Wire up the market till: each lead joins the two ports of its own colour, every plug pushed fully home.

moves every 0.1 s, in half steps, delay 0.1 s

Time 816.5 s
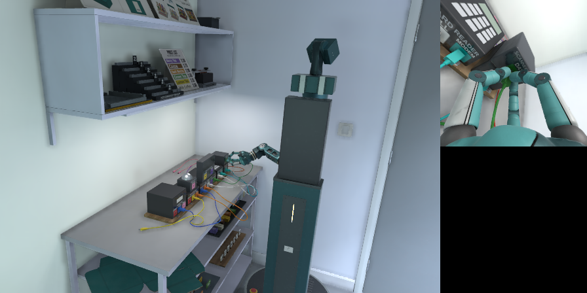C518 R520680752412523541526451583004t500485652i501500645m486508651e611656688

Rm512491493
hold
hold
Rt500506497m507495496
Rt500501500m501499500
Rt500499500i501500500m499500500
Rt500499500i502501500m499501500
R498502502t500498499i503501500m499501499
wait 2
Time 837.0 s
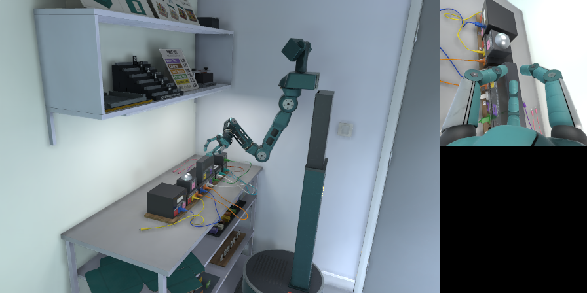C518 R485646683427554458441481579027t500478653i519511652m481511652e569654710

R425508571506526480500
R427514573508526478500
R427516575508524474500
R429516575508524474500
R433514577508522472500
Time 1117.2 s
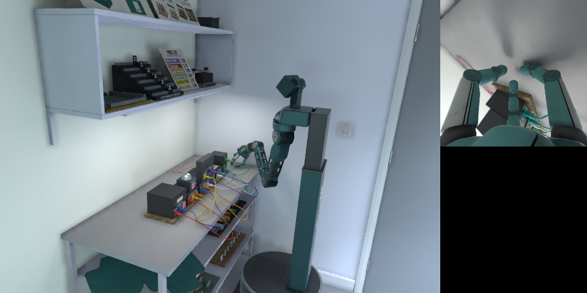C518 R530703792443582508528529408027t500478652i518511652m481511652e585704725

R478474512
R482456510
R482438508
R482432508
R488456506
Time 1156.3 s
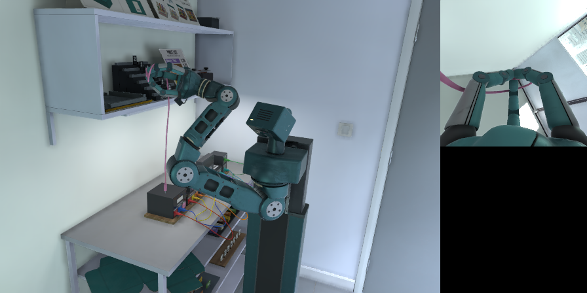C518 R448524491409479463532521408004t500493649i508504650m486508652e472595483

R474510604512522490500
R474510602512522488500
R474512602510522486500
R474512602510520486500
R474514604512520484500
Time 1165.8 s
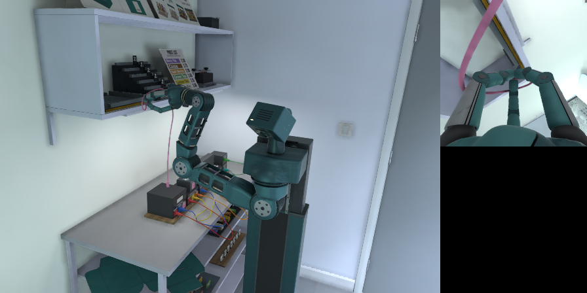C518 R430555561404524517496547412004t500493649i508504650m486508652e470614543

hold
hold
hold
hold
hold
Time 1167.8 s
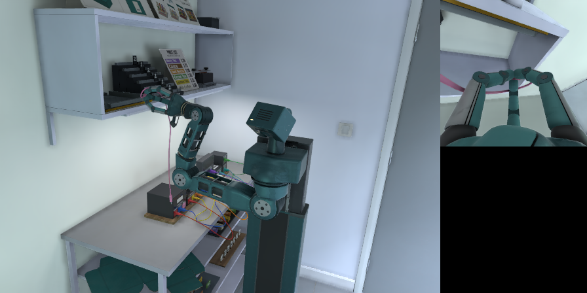C518 R429550560405472509496481402004t500493649i508504650m486508652e469626545

R498494498472494524500
R498494498472494524500
R498494496472492524500
R498494496472492524500
R498494498472492524500
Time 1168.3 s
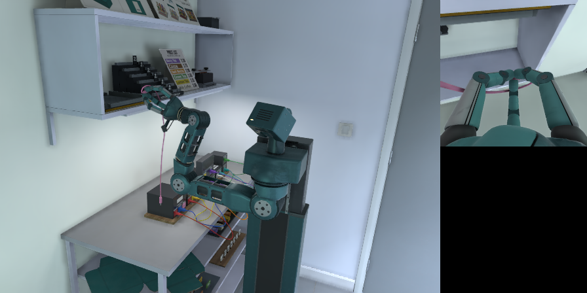C518 R429548559412454513510455411004t500493649i508504650m486508652e468631542

R498494498472494522500
R498494496472494522500
R498494496470492522500
R498492496470492522500
R498492498470492522500
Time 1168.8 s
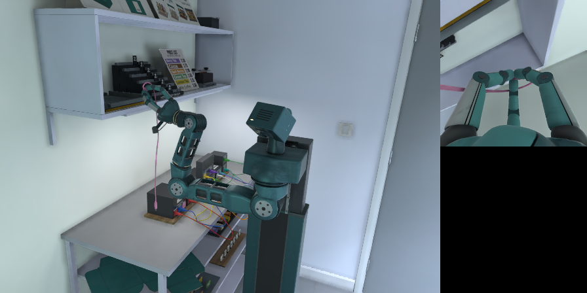C518 R429546559422441523527436428004t500493649i508504650m486508652e466633538

R498492498470492522500
R498494496470492522500
R498494496470492522500
R498494496470492520500
R500496498470492520500
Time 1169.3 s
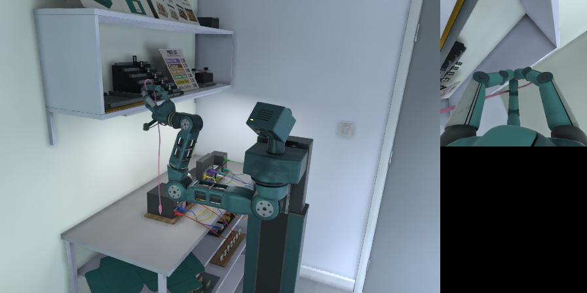C518 R428544558433435536546426451004t500493649i508504650m486508652e464634533

R500498498470492520500
R500500498470494520500
R500500498470494520500
R500500498468492519500
R500498498470492518500
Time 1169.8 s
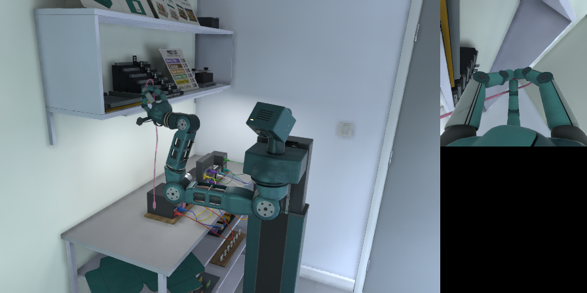C518 R428544558442436551563425477004t500493649i508504650m486508652e463633528

R500498498482496510500
hold
hold
hold
hold
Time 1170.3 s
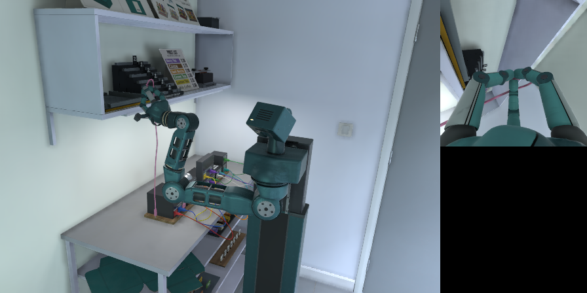C518 R428544558445439557568428488004t500493649i508504650m486508652e462631526

hold
R502498502
hold
hold
hold
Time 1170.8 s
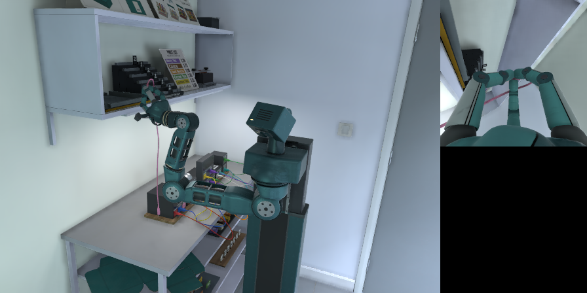C518 R428544559445439557568427487004t500493649i508504650m486508652e462631526

hold
R500500498486496508500
R500498498472494516500
R500498496468494519500
R500498496468492519500
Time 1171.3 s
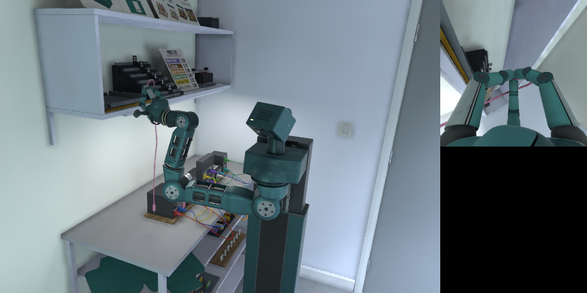C518 R429544559448443563573432499004t500493649i508504650m486508652e462630525

R500498498468492517500
R500498500468492517500
R500498500468492517500
R500498498468494515500
R500498498468494515500
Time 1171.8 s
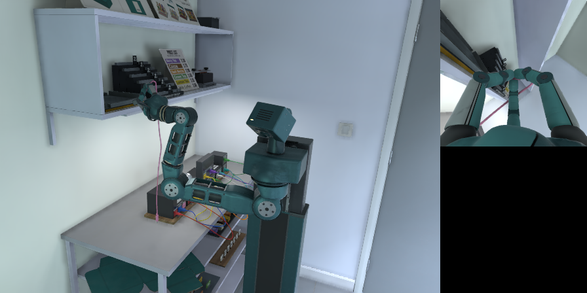C518 R428544559452456576583449524004t500493649i507504650m486508652e461626521

R502498498466492517500
R502498498466492517500
R502498500468492515500
R500498500468492515500
R500496500466494515500
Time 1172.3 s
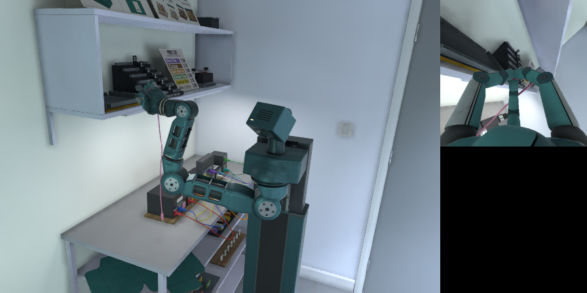C518 R429544559451475584587473542004t500493649i507504650m486508652e462620519

R502496500466494515500
R502498498468494515500
R502498500468494515500
R500498500466494515500
R500498500466494515500
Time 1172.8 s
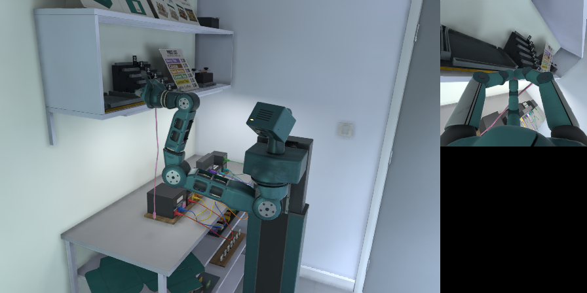C518 R429544559449495586586502551004t500493649i507504650m486508652e463613520

R502498500466494515500
R502498500466494515500
R502496500466494515500
R502498500468496513500
R502498502468496513500
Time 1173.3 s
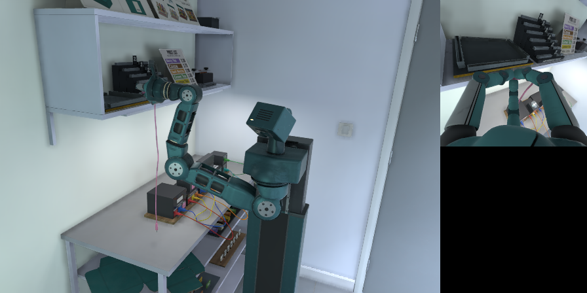C518 R429544558443515581581531550004t500493649i508504650m486508652e465606522

R502498502466496515500
R502498500466496517500
R502498500466498517500
R500498500466500515500
R500498500466500515500
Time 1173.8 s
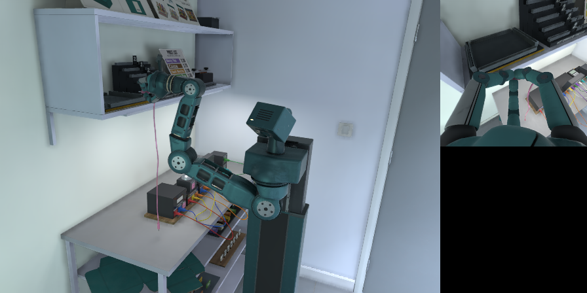C518 R429544558438532572573557538004t500493649i508504650m486508652e468602526

R502498502466500517500
R502498502468500517500
R502498502468500517500
R502500500466502517500
R502500500470502516500
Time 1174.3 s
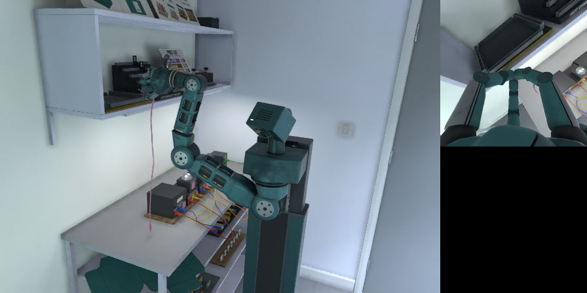C518 R429544559432543559562577515004t500493649i508504650m486508652e470598529

R500500500482502510500
R500500500
hold
hold
hold
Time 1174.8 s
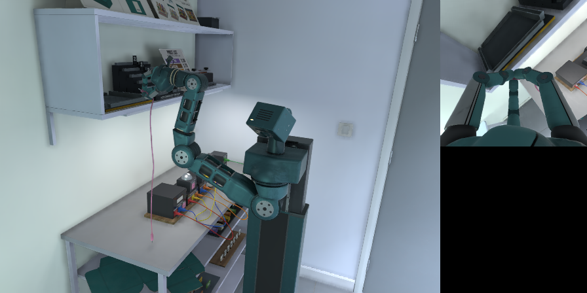C518 R429544558430545555557582505004t500493649i508504650m486508652e471598530

hold
hold
hold
hold
hold
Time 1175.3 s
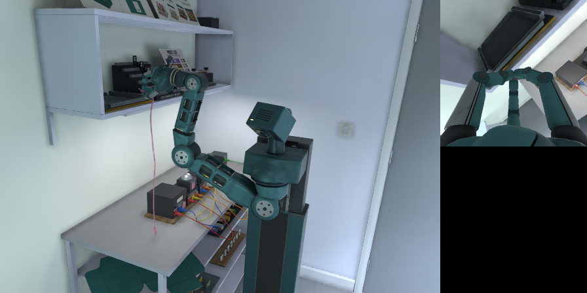C518 R429544558430545555557582505004t500493649i508504650m486508652e471598530

hold
hold
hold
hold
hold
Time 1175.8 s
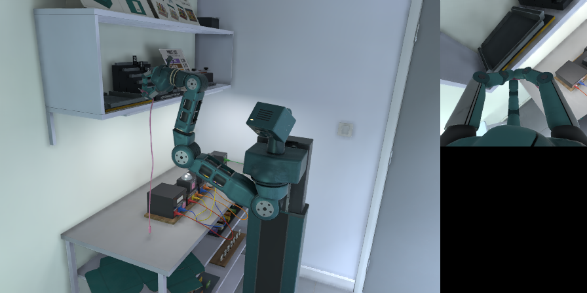C518 R429544558430545555557582505004t500493649i508504650m486508652e471598530

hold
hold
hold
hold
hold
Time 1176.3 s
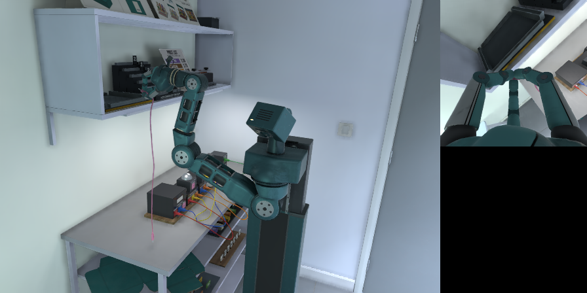C518 R429544558430545555557582505004t500493649i508504650m486508652e471598530

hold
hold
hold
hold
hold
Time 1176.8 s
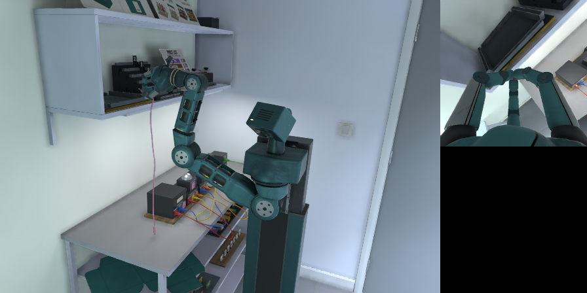C518 R429544558430545555557582505004t500493649i508504650m486508652e471598530

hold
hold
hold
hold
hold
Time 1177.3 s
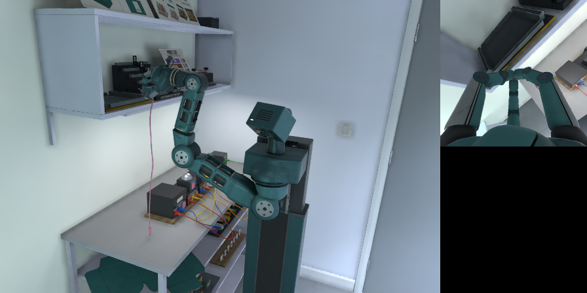C518 R429544558430545555557582505004t500493649i508504650m486508652e471598530

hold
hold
R490542504498496500500
R480580508498494500500
R484570508498496500500
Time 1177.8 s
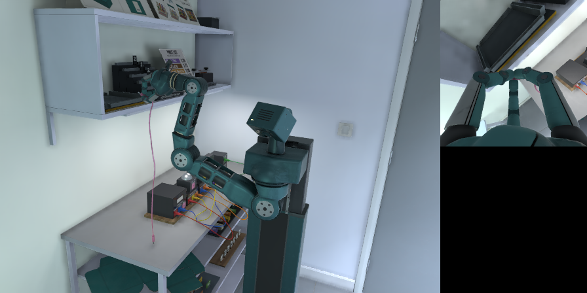C518 R427553559429545553557582506004t500493649i508504650m486508652e468606533

R494540504
R504526498500498500500
R508524496
R506524500498498500500
R502526502
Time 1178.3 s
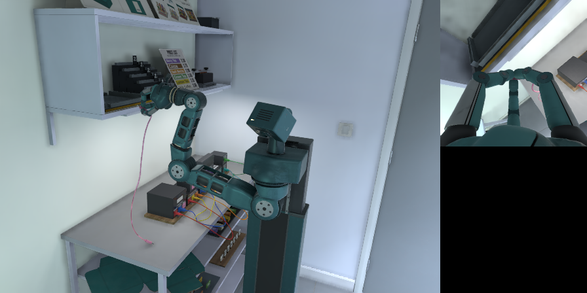C518 R427562559427546552556582507004t500493649i508504650m486508652e467615535

R502526502
R506530500500498500500
R522554494500496500500
R536582493498494500500
R540592493496494500500
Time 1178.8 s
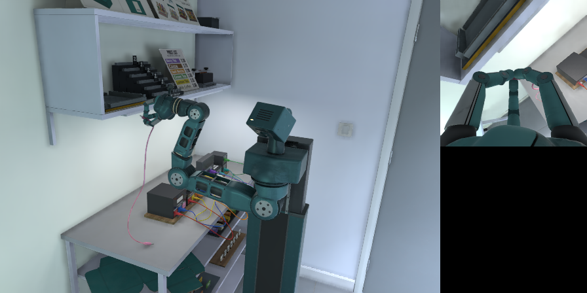C518 R430573559426546550556582508004t500493649i508504650m486508652e466622537

R542594495496494498500
R540596495
R534598497496496496500
R526600498496494494500
R520602500494494492500
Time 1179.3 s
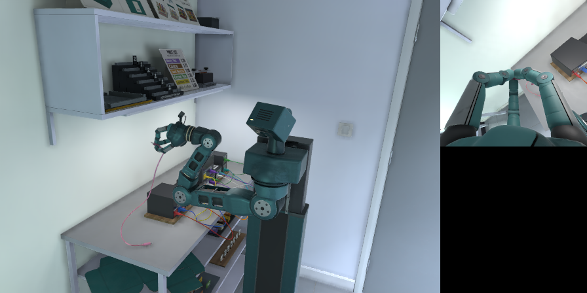C518 R441602557424548544557582509004t500493649i508504650m486508652e471649545

R510602502492496488500
R500600504492496482500
R490600504490496478500
R482600506488498476500
R470596508486498472500
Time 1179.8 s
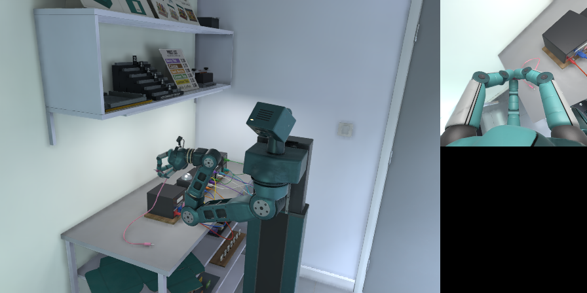C518 R441628558431561538568573505004t500493649i508504650m486508652e478667546

R458590507486496472500
R444584509486496472500
R436580511486496472500
R432576511486498472500
R430574511486498472500
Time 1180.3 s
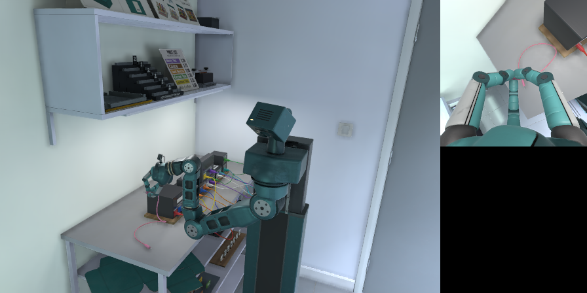C518 R427653560450582526585552499004t500493649i508504650m486508652e482679540

R426572513486496472500
R426570513486496474500
R428572511486496474500
R432576511486496474500
R438582511486496474500
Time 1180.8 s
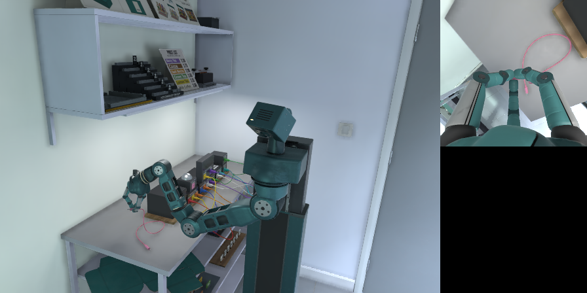C518 R408674563474596513596526497004t500493649i508504650m486508652e479676538

R446586509486496474500
R458590507486498474500
R470590506488498476500
R484576504494498486500
R496556502498498496500
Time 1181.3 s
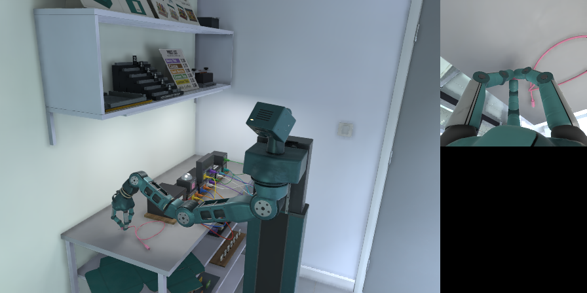C518 R398699564500600500600500498004t500493649i508504650m486508652e473664539

R500536500
R500518500m524486485
R500508500t500504497i490494493m518490489
Rt500492501i503502499m504498496
Rt500482504i514508503m493504500
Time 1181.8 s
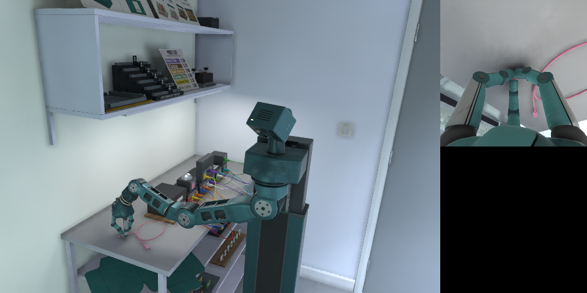C518 R398706564500600500600500498005t500492649i508504650m486508652e473666538

Rt500481504i516509503m491505500
Rt500484503i515509503m490506501
Rt500492501i507504501m494504501
Rt500495501i504502501m498501501
Rt500499500i501501500m501500500
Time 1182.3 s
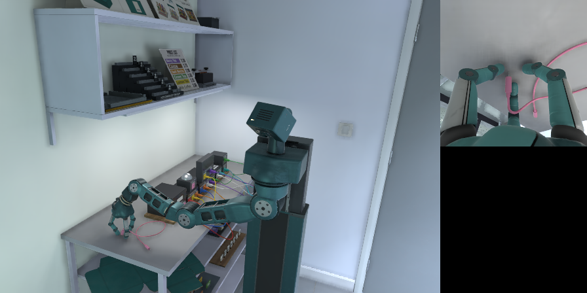C518 R398706564500600500600500498038t500472652i523513652m477514652e474666538

Rt500508497i491495496m510494496
Rt500516494i482489491m518490491
Rt500518493i479488489m520488489
Rt500494503i507504504m492505504
R500492500t500488505i515508507m484509508
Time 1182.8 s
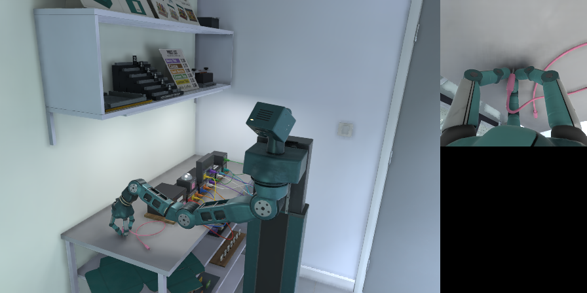C518 R398707564500600500600500498007t500484648i510506646m492505645e474666538

R500482500t500487505i517510508m483510508
R500464500t500496501i506504502m494504502
R500450500t500501500m499500500
R500462500i498499499
R502486500
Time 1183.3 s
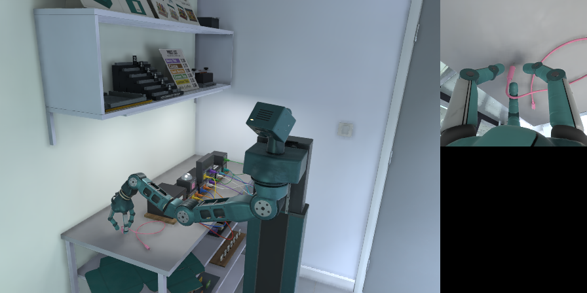C518 R397698565500600500600500498038t500473653i524514653m476514653e472663539

R500498500
hold
hold
hold
R502500498t500496500i503502500m497502500
R504500494t500490500i508504500m493504500
